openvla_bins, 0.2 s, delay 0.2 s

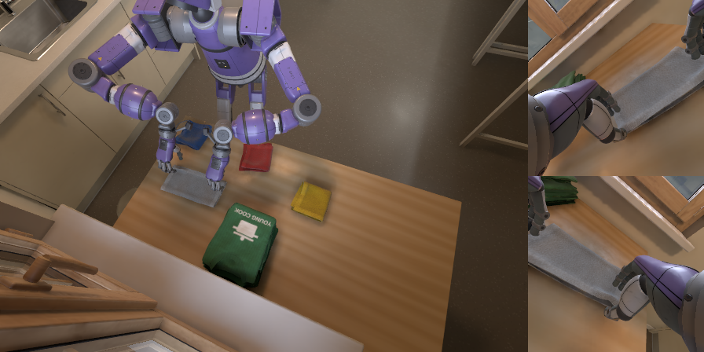R -360 -50 1118, 9 43 90, -39 84 -37, 45, tips 15 17 125, 21 77 125, 4 76 125, -12 77 122. L -177 15 1068, 8 43 90, 40 -84 37, 35, tips 15 -22 124, 21 -71 126, 4 -72 125, -12 -72 122. Base. Camera 1816, -8 -44 -90

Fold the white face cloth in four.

126 129 125 124 117 103 118 128 128 128 128 128 128 128 128 128 128 128 128 136 123 118 129 136 145 93 128 128 128 128 128 128 128 128 128 128 128 128 128 128 128
